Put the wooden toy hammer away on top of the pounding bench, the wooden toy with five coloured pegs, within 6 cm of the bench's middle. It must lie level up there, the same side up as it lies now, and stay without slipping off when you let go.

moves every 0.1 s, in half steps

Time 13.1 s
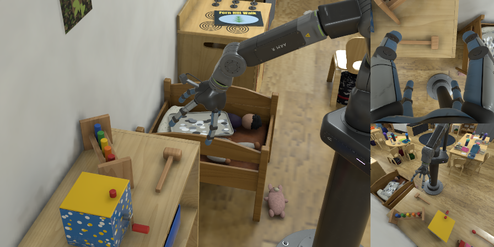C536 R508710537459590515578527556149t500417647i582500647m500582647r418500647e614613511

R468558525500498500500t500511500i489500500m500489500r511500500e449540483
R468562525t500508499i489500499m500489499r511500499
R470564524t500506500i489500500m500489500r511500500
R472562520t500505500i489500500m500489500r511500500
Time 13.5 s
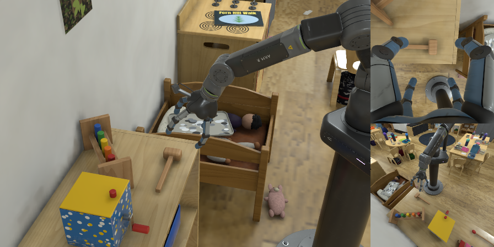C536 R502721541459590515578526557121t500430647i567500647m500567647r433500647e604620509

R473560517t500506500i488500500m500488500r512500500
R477554513t500507500i489500500m500489500r511500500
R483548510t500508500i489500500m500488500r511500500
R488540507t500509500i488500500m500488500r512500500
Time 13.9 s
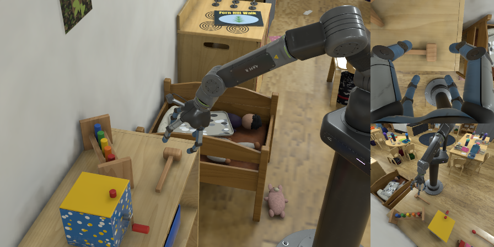C536 R498731544459590515578526557100t500438647i554500647m500554647r446500647e597625510

R491532505t500509500i488500500m500488500r512500500
R493522504t500509500i494500500m500495500r506500500
R497514502t500509500i495500500m500495500r505500500
R498508501t500512500i496500500m500496500r504500500
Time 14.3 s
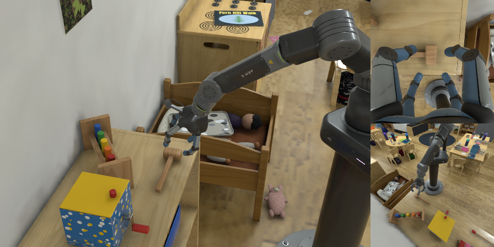C536 R496736545459590515578527557079t500450647i544500647m500544647r456500647e594628511

Rt500503500i493500499m500493499r507500499
Rt500512497i479500494m500479494r521500494
Rt500503500i500500499m500500499r500500499
Ri505500501m500505501r495500501
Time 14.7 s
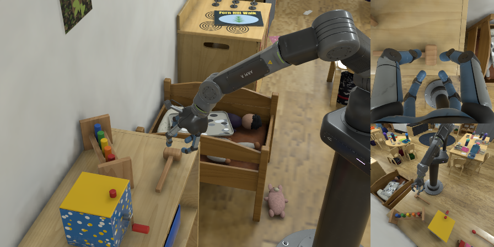C536 R496736545459590514578527557054t500461645i531500644m500531644r469500644e593628511

Rt500498501
hold
R498502501
R492516502
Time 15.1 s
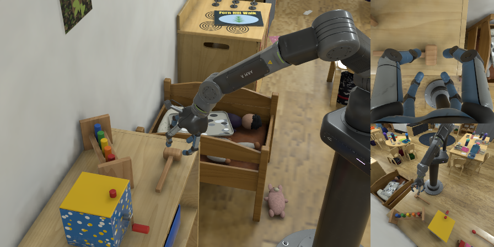C536 R496737545459590514578527557065t500459646i540500646m500540646r460500646e593628511

R486532503
R481542504
R481542504
R483538503
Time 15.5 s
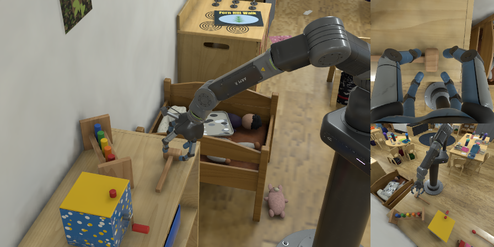C536 R493744545459590514578527557066t500459646i540500646m500540646r460500646e589632512

R486532503
R489522504
R492514502
hold
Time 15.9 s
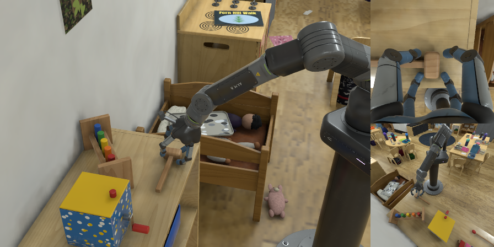C536 R491748546459590515578527557066t500459646i540500646m500540646r460500646e586636513

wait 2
R500502500t500502500i498500500m500498500r502500500
R499504498t500504500i495500500m500495500r505500500
Rt500504500
Rt500504500i496500500m500496500r504500500
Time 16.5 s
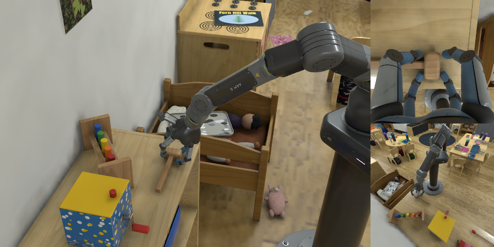C536 R491748546459590514578527557059t500462646i537500646m500537646r463500646e586636513

R500500500t500504500i496500500m500496500r504500500
Rt500504500i495500500m500496500r504500500
Rt500504500i501500500m500496500r504500500
Rt500504500i501500500m500495500r499500500
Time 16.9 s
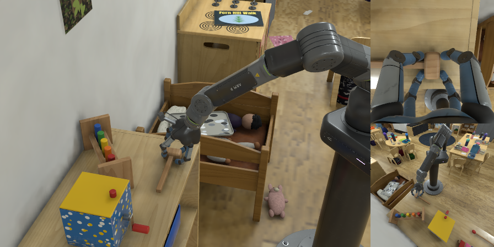C536 R491748546459590514578527557051t500466646i534500647m500533647r466500647e585636513

Ri494500499m500496499r505500499
R500498500t500507497i485499495m499489496r512501496
R500482500t500511496i479499493m499483493r520501493
R497462499t500511495m499483493r518502493
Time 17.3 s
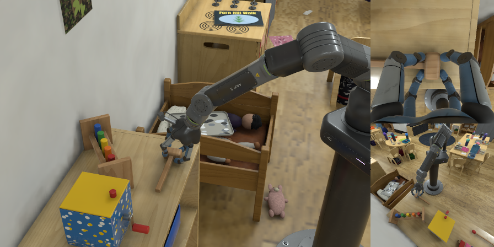C536 R491748546459590514578527557044t500469646i530503645m502529645r470497645e586636513

R488432500i484495494m496485494r515505494
R479412500500498500500t500510496i487491495m494488495r512508495
R463396500499496503500i487490495m493488496
R448396501500490504500r512509495
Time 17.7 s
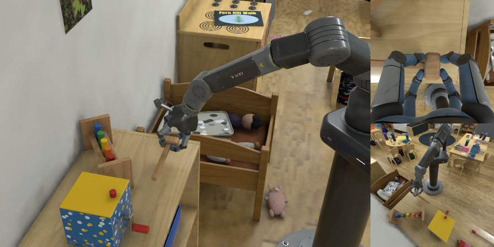C536 R488733546458590514577527558041t500470645i528505645m504528645r472496645e589632512

R428402501499484510500i487489494m492488495
R416416501498476513500i487488494r512510495
R402430502497470515500
R393444500498466517500i487487495m490488495r512511495
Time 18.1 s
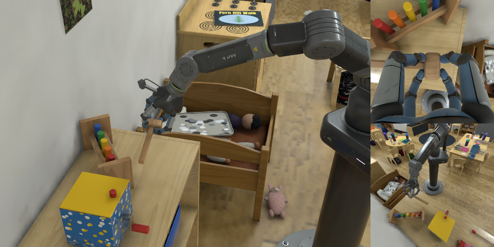C536 R473717546451587507567533567041t500470645i528504645m504528645r472496645e586630519

R384460501497466520500i487486495
R382474502497466520500
R385490500496470518500m489488495r512512495
R390502500497474515500
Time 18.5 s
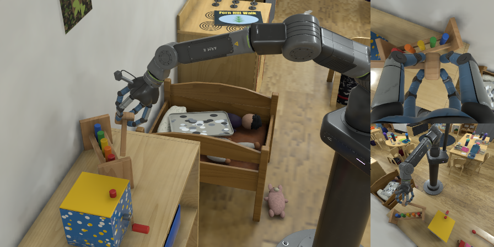C536 R452711545441581495548540579042t500470645i529504645m504528645r472497645e576640531

R406514500498480513500i486486494m488488495r513513494
R422520500497484511500
R445520501
R466520501m487487495
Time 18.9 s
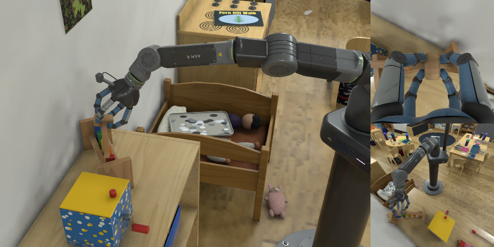C536 R437714545438577488537543583042t500470645i529504645m504528645r472497645e567659543

R483512498
hold
hold
hold
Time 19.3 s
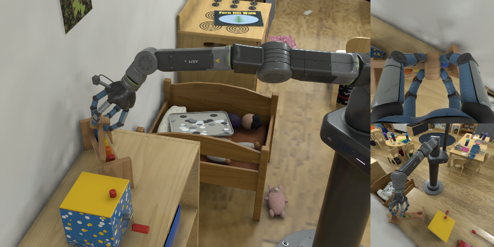C536 R435715545437577487536543582042t500470645i529504645m504528645r472497645e565665546

hold
R501508502
R503514501499500498500
R503518501
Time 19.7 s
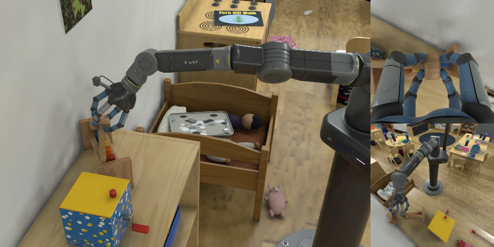C536 R435717545437577487536544582042t500470645i529504645m504528645r472497645e565665546

R501516502
R501514502
R500512500
hold
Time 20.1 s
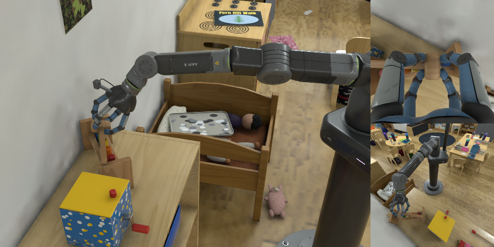C536 R435719545438577487537544582042t500470645i529504645m504528645r472497645e565666546

R500502500
hold
hold
hold
Rt500505498i493496498m496493498r506503498
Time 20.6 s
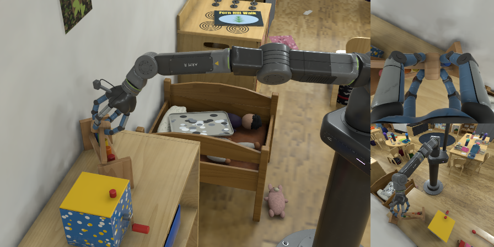C536 R435719545438577487537544582042t500470645i529504645m504528645r472497645e565666546

Rt500501500i499500500m500499500r501500500
Rt500499500i501500500m500501500r499500500
Rt500498500i502499500m499502500r498501500
Rt500498500i502498500m499502500r498502500
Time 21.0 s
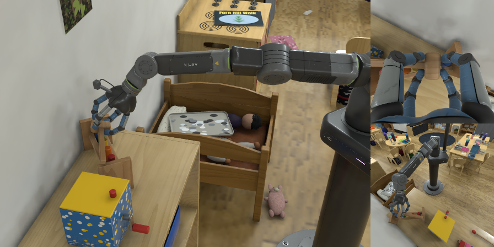C536 R435719545438577487537544582046t500468646i531505645m504530645r470496645e565666546

Rt500497500i503498500m499503500r497501500
Rt500490500i510497500m498511500r489503500
Rt500489501i514496501m497513501r485504501
Rt500492501i510497501m497510501r489503501
